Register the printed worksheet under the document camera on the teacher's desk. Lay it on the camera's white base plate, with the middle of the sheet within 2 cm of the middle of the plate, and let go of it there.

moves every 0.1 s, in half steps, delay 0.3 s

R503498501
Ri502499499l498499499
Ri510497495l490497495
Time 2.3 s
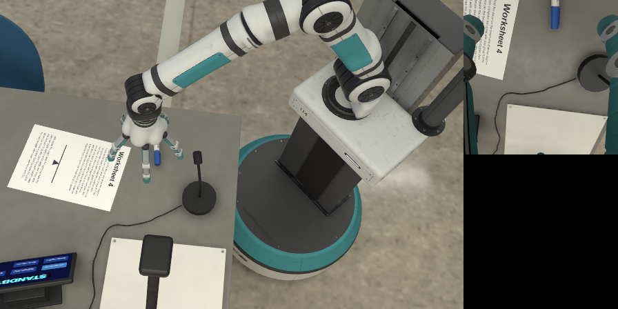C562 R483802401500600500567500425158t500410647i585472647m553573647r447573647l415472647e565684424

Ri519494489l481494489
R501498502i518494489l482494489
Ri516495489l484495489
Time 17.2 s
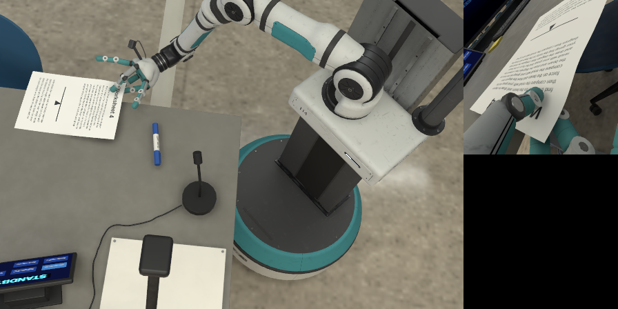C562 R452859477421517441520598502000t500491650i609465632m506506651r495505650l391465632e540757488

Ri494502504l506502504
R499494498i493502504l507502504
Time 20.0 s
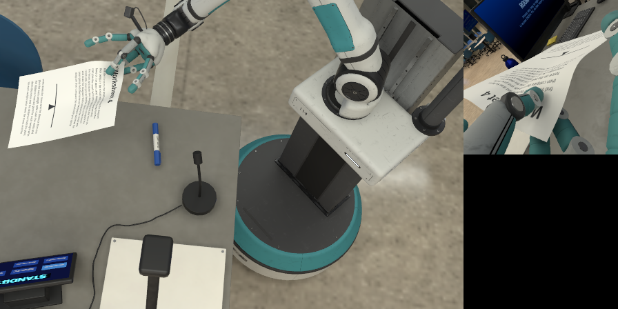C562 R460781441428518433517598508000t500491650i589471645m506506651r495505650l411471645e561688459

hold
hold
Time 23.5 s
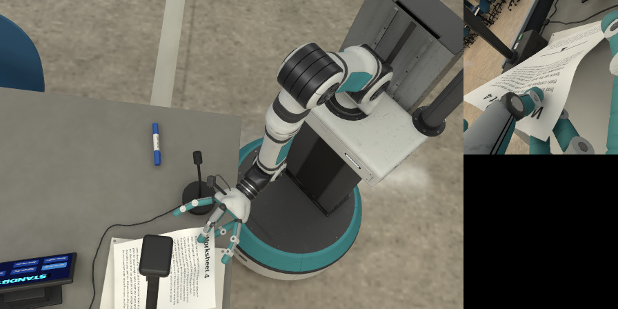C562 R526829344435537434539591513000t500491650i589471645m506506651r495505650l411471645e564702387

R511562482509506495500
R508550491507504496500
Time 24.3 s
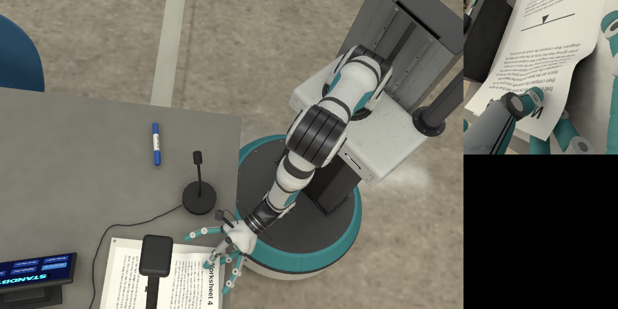C562 R530849338433547442545587518000t500491650i589471645m506506651r495505650l411471645e569718371

hold
R499498504
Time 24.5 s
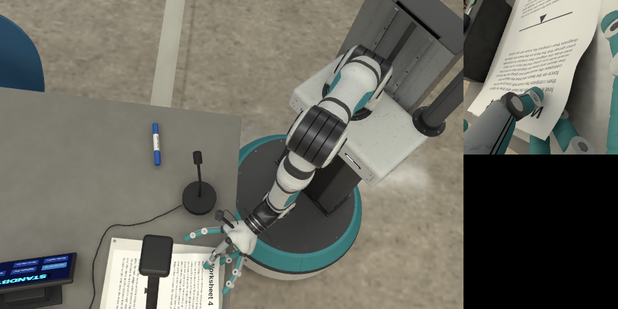C562 R530849338433547443545587518000t500491650i589471645m506506651r495505650l411471645e569718371

hold
hold
R499498503
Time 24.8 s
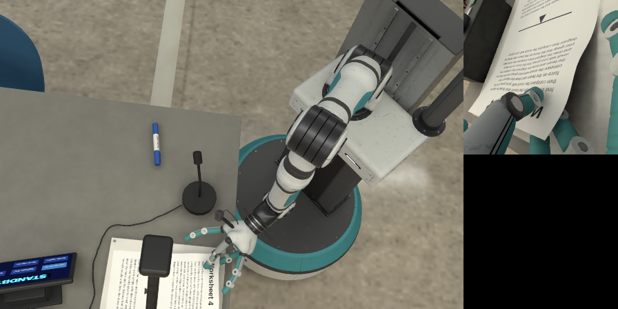C562 R530849339433547443545587518000t500491650i589471645m506506651r495505650l411471645e569718371

hold
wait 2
Ri501500500l499500500
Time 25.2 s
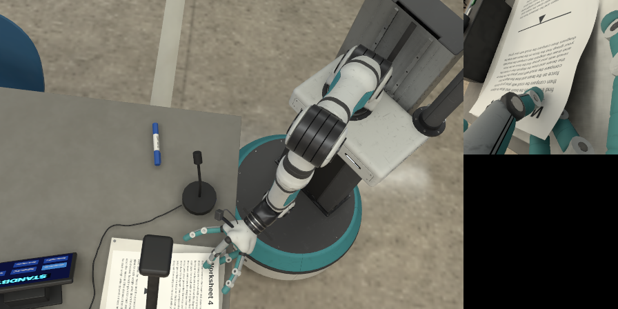C562 R530849339433547443545587518000t500491650i589471645m506506651r495505650l411471645e569718371

Rt500510494i507498497m493492495r506494496l493498497
Rt500499496i513496493m499500496r503498495l487496493
Rt500492497i515495490m501503494r495509497l485495490
Rt500491498i513496491m505510496l487496491
Rt500492499i511497491r494513499l489497491
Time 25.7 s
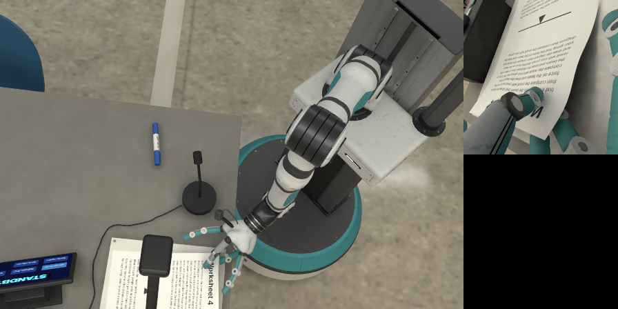C562 R530849339433547442545587518001t500490649i595469642m506506651r495504650l405469642e569718371

Rt500497500m503506500r497507499
Ri505498496r499503500l495498496
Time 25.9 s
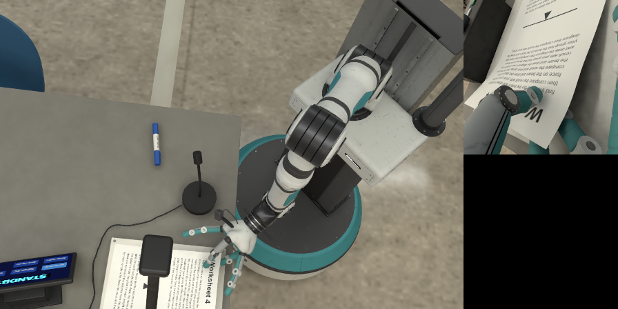C562 R530849339433547442545587518005t500487647i602467638m507507647r493506647l398467637e569718371

Rt500501500i504499497
Ri502499499
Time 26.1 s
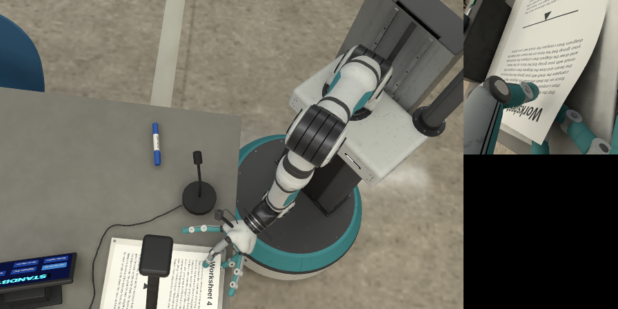C562 R530849339433547443545587518020t500481646i609465632m510514646r490514647l391465632e569718371

Rl499500499
hold
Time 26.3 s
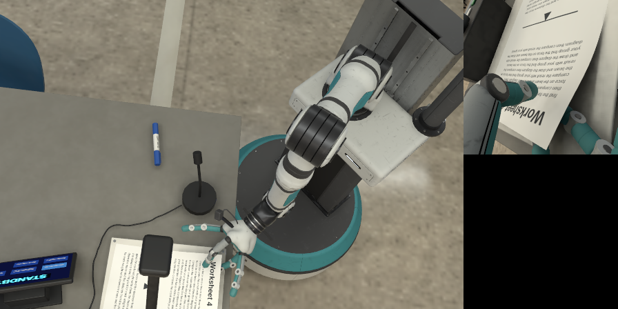C562 R530849339433547443545587518020t500482646i613463629m510514646r490515647l388463630e569718371

hold
R521498518501504502500t500496500m503503500r498503500
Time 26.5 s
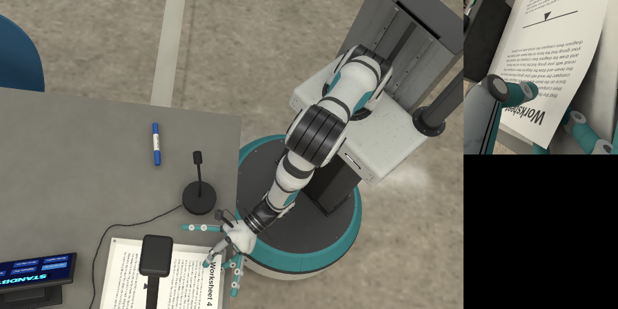C562 R530849339433547443545587518020t500482646i613463629m510514646r490515647l388463629e569718371

R542496537503508501500t500493500m505506500r496505500
R557494550503512501500t500490500m506509500r494508500
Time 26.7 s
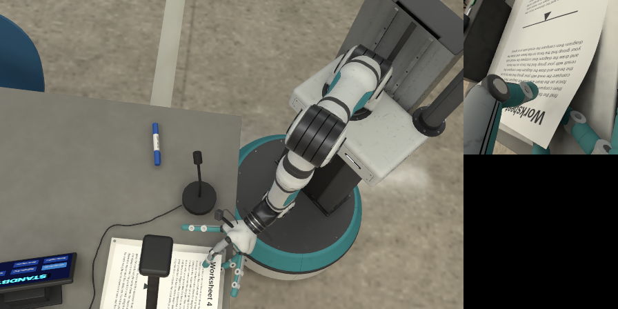C562 R530849339433547443545587518020t500482646i613463629m510514646r490515647l387463629e569718371

R565494554503514503500t500489500m507510500r493509500
R568490553503514503500
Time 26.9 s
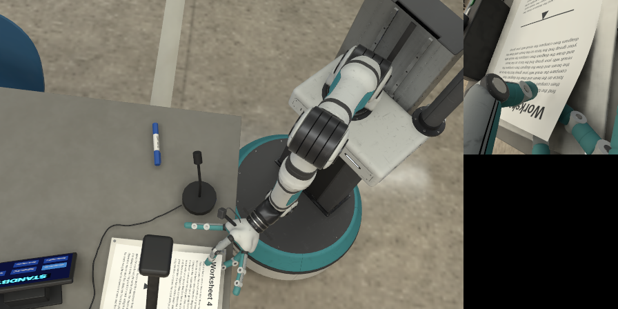C562 R534849342431547445545587518026t500479646i613463629m512516646r488517647l387463629e572718369

R564478546503516503500
R549458526504516505500r498502500
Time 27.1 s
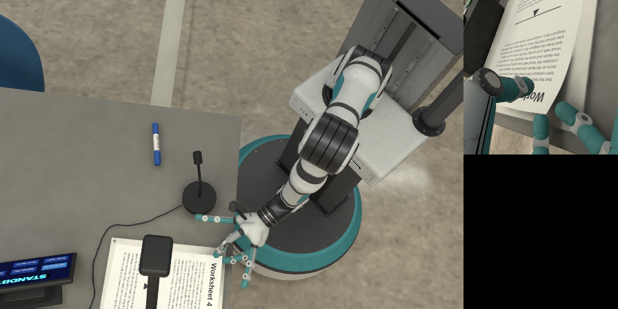C562 R543848350427547450545588517042t500470646i613463629m517524646r483523647l387463629e579719365

R535440503503516503500
R523442492504514501500
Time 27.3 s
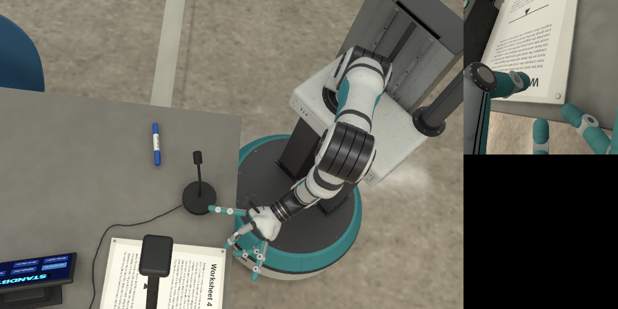C562 R549845354424547455545588515048t500468646i613463629m519526646r482526647l387463629e588718362

R515454493503510501500
R507474496
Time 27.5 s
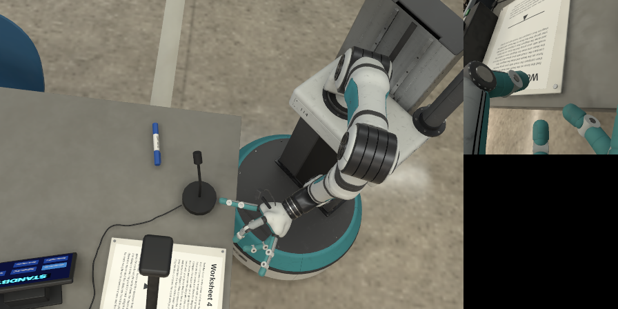C562 R553839354421547460545588514049t500468646i613463629m519526646r481526647l387463629e597711363

hold
hold
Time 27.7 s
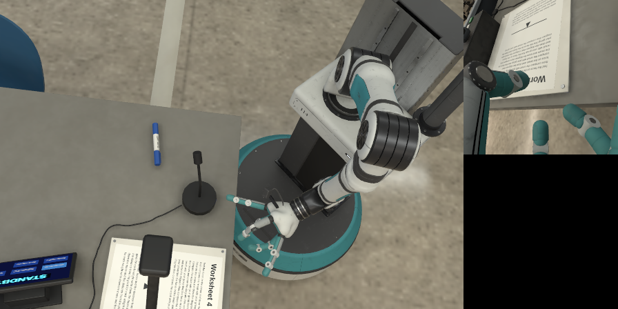C562 R554834353420546462545588513049t500468646i613463629m519526646r481526647l387463629e602705366

hold
hold
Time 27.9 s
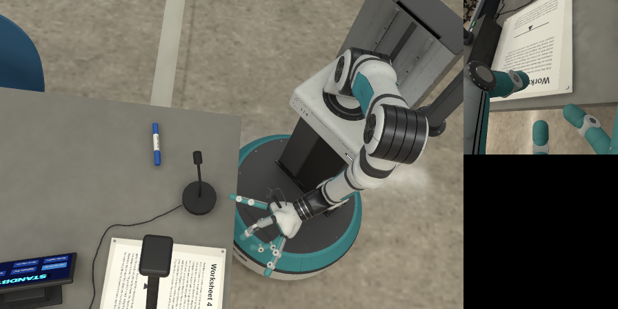C562 R554834353420547463545588513049t500468646i613463629m519526646r481526647l387463629e603704367

hold
hold
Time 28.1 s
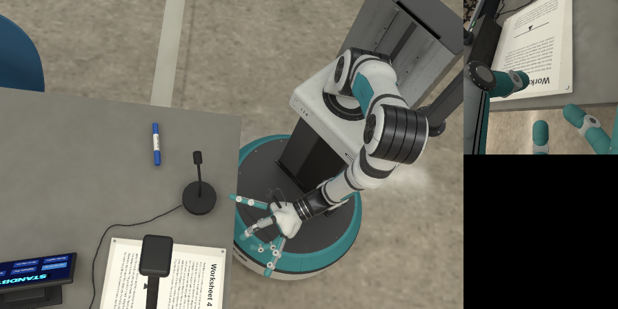C562 R554834353420546463545588513049t500468646i613463629m519526646r481526647l387463629e603704367

hold
hold
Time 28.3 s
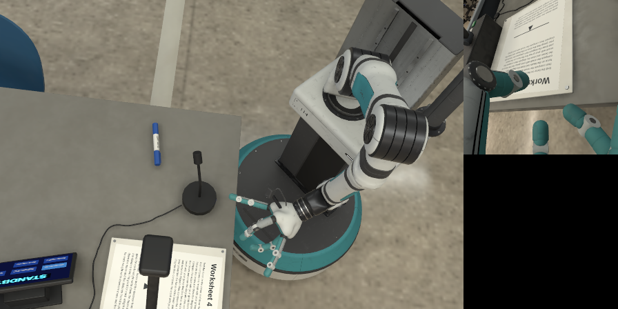C562 R554834353420546463545588513049t500468646i613463629m519526646r481526647l387463629e603704367

hold
hold
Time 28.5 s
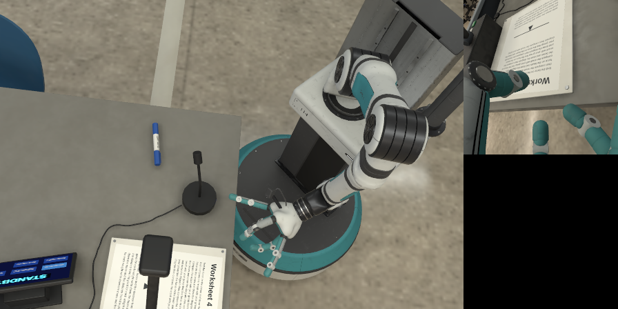C562 R554834353420546463545588513049t500468646i613463629m519526646r481526647l387463629e603704367

hold
hold
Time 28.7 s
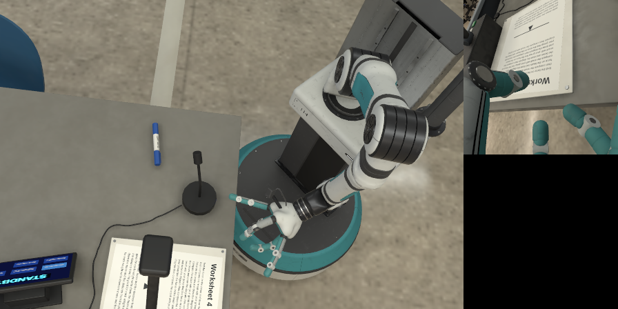C562 R554834353420546463545588513049t500468646i613463629m519526646r481526647l387463629e603704367

done
